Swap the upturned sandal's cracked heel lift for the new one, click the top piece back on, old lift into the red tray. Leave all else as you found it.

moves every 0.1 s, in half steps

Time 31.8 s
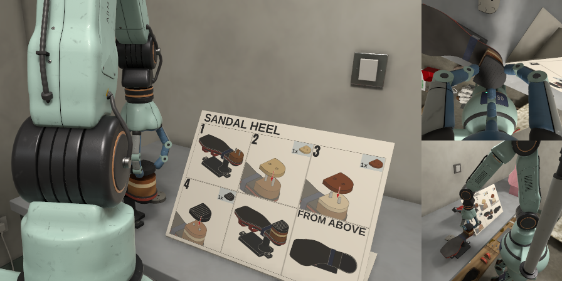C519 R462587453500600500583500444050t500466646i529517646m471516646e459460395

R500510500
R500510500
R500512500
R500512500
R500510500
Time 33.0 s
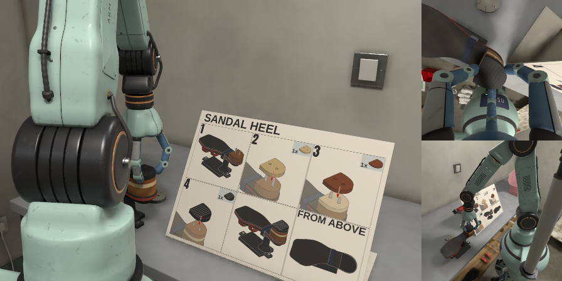C519 R462590453500600500583500444051t500466646i529516646m472516646e460461398

R500494502500500500500
R500494502
hold
hold
R500500500
hold
hold
hold
R500500500
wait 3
Rt500512496i487490495m514492495
Rt500504499i496497499m504498499
Rt500499500i501501500m499501500
Rt500498500i502501500m498501500
hold
hold
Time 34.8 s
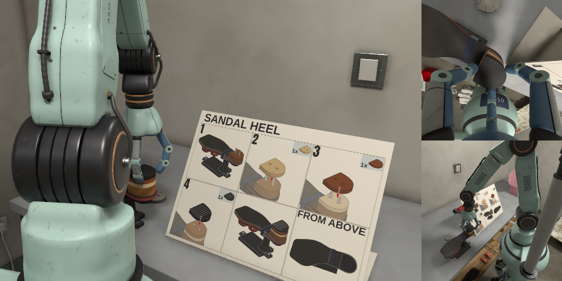C519 R462590453500600500583500444056t500464646i531518646m469518646e460460397

R500496500t500497500i503501500m497501500
R500478502
R500466510500494500500m497502500
R506472539500478500500t500499500i501501500
R513486571500462500500t500499500i501501500
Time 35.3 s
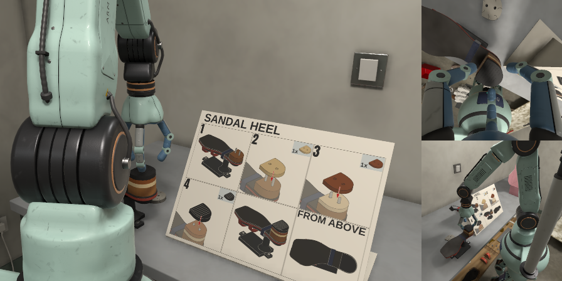C519 R463584459500600500589500454062t500461646i534519646m466519646e460460396

R522500592500458500500
R524514595500462500500
R513546587500472500500i501501501
R498580577500484500500
R488604565502494500500m499501500
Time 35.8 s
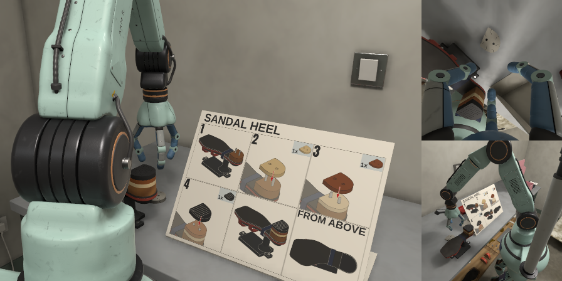C519 R466596482500600499598500479064t500460646i535520647m466520646e462470418

R482610554
R482588536
R488560523
R494528511
hold
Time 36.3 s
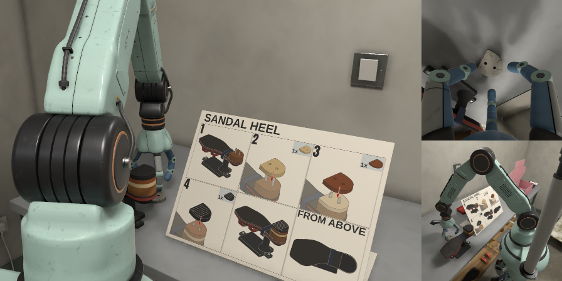C519 R463613489500600500598500479065t500460646i535520647m465520646e461483434

hold
R500502498
R500518500
R500536500500498498500
R500540500
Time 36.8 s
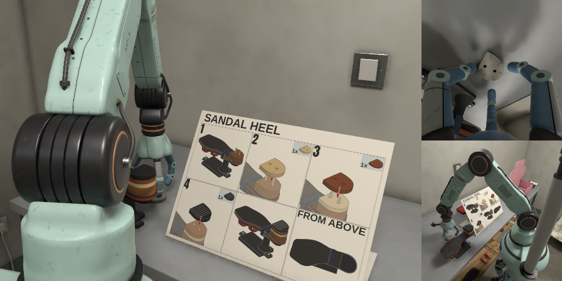C519 R463618489500600500598500479065t500460646i535520647m465520646e461485436

R500536498500500500500
R500526498
R500518500
hold
hold
hold
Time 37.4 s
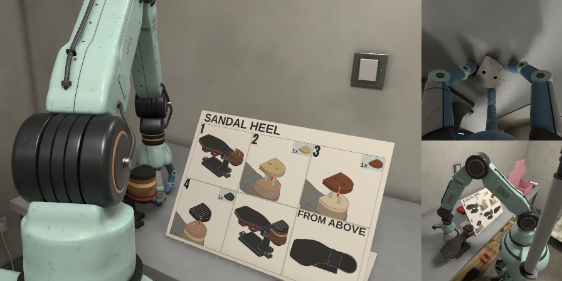C519 R463623489500600501598500479065t500460646i535520647m465520646e461489440

Rt500505501i495497500m505497501
R500502500t500511501i489494500m510494501
Rt500512500i489494500m510494500
Rt500506500i495497500m510494500
Rt500504498i496497498m505497498
Rt500507497i491494496m510494496
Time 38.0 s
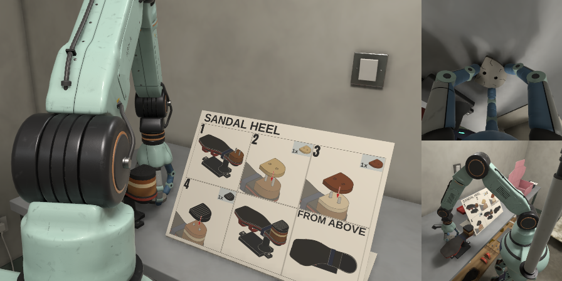C519 R463623489500600500598500479053t500467648i530518648m469518648e461489440

Rt500511495i486491494m514492494
R500498500t500511496
R500490500m513493496
R500480500
R500474500
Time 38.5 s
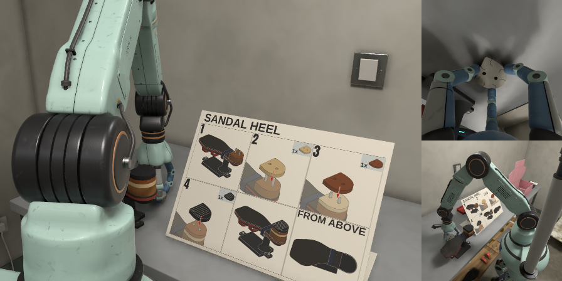C519 R463621489500600500598500479052t500468646i529517646m470518646e461487438

R500470500
R500470500
R500480500
R500494500
hold
hold
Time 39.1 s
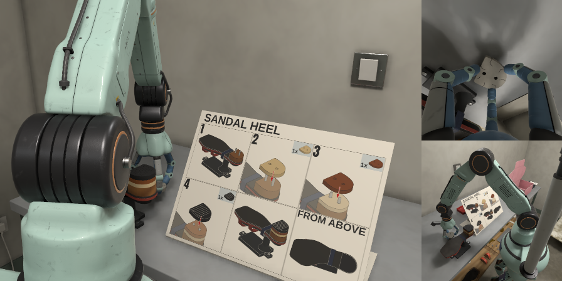C519 R463615489500600500598500479052t500468646i529517646m470518646e461484435

R521496511496512501500
R545492523491526505500
R577488540485544506500
R601484552481558507500
R615482556477564507500
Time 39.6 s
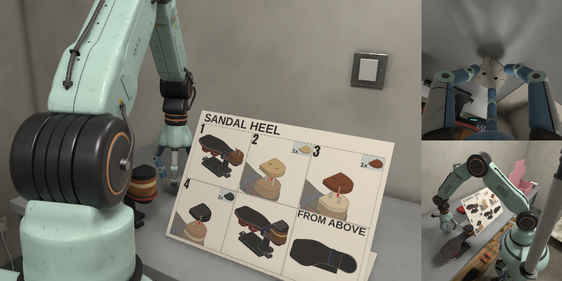C519 R478613497494599491587500450052t500468646i529517646m470518646e470491440

R617482552477562503500
R625482531480550499500
R627484505486536500500
R624488482492522499500
R624490468494514499500m512492496
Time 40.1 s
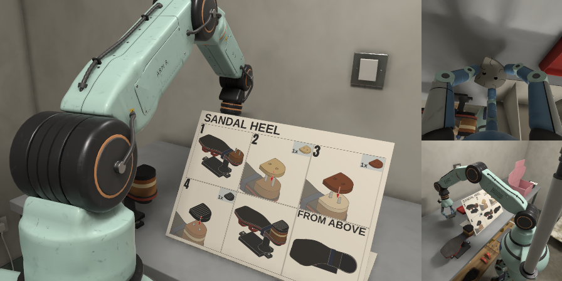C519 R511608502486597479560491420052t500468646i529517646m470518646e489506445

R625490460494512499500
R625490460492512499500
R623490460492512497500
R615490463494512497500
R589492471496510497500
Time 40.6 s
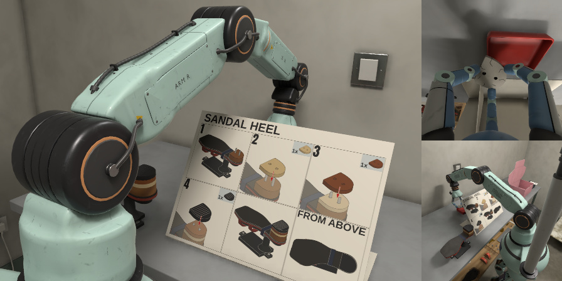C519 R544605491484595475550486414052t500468646i529517646m470518646e506516441

R560496481496506499500
R530498490
hold
R500500500500500498500
hold
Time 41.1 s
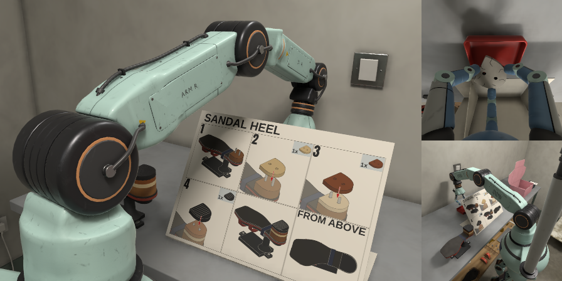C519 R552604489483595474547485413052t500468646i529517646m470518646e511521439

hold
R501516496
R499532492
R499548492
R499554494
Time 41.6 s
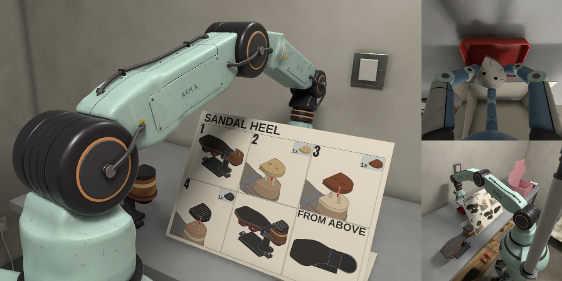C519 R552609487484595474547485413052t500468646i529517646m470518646e511522440

R499548496
R500532500
R500522500
R500514500t500508498i490494497m509494498
Rt500503499i497498499m503498499
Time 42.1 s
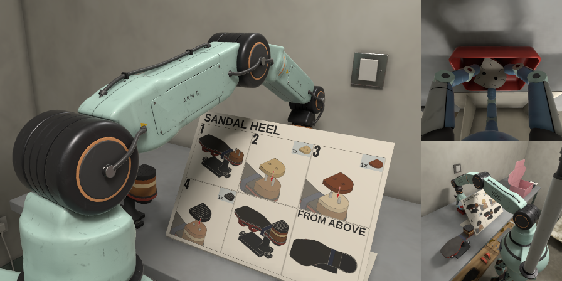C519 R552619487484595474547485413052t500467646i529517646m469518646e512526440

R500502500t500499500i501500500m499501500
Rt500497500i503501500m498502500
R500500500i502501500m498501500
hold
Rt500498500i501501500m501499500
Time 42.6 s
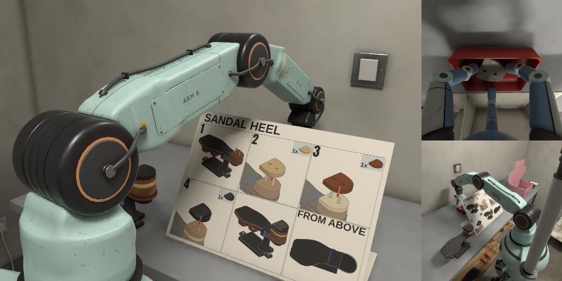C519 R552620487484595474547485413058t500463646i532519647m467519647e512526441

hold
Rm501500500
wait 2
R500478500t500497500i503501500m497501500
R500456500
R498440498
R493438491504502499500t500499500i501501500m499501500
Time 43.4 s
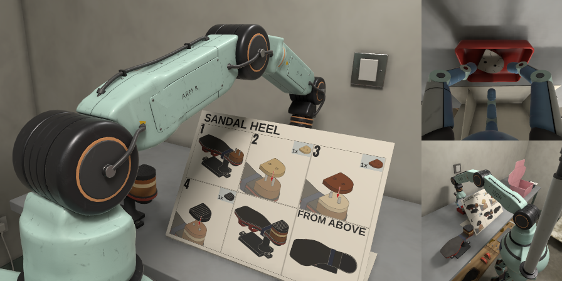C519 R552613487484595474547485413063t500460646i534520647m466520647e511521439

R481424477511500494500
R472414461516500488500
R472424461516500490500
R478450472511500494500
R490474488
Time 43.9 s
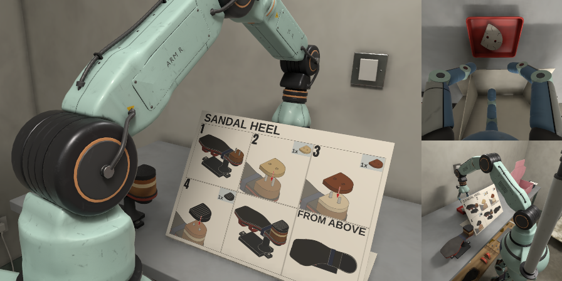C519 R547594480491598485546491412065t500460646i535520647m465520647e502493428

hold
R500500500500500500500
R500500500
hold
hold
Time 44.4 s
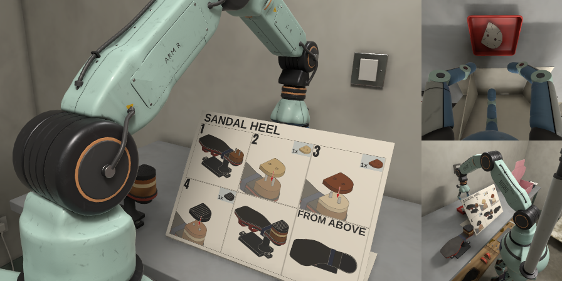C519 R546592479492599487546492411065t500460646i535520647m465520647e501492427

hold
hold
hold
hold
hold
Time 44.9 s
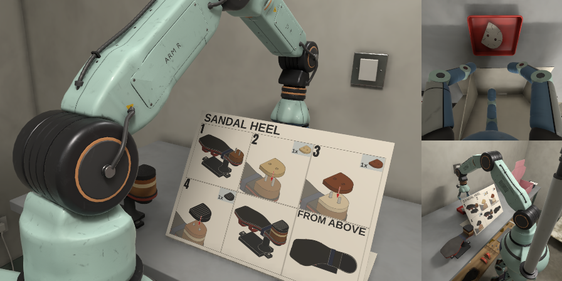C519 R546592479492599487546492411065t500460646i535520647m465520647e501492427

hold
hold
hold
hold
hold
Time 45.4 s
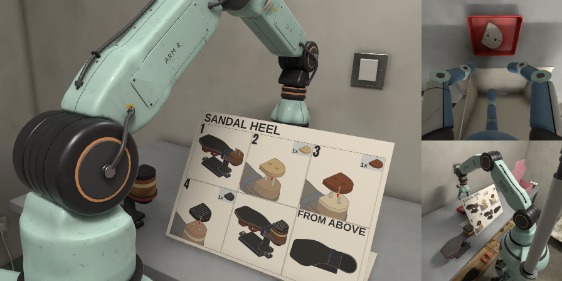C519 R546592479492599487546492411065t500460646i535520647m465520647e501492427

done
